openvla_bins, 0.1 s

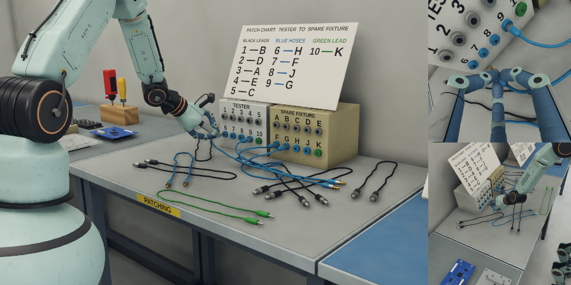R 1 -27 1421, 66 48 58, -27 87 -41, 8, tips 0 -12 145, 11 3 144, -11 3 144. Base. Camera 415, -4 -96 -26

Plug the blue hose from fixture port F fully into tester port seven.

132 130 133 129 129 128 0 128 128 128 128 128 128 128 128 128 128 128 128
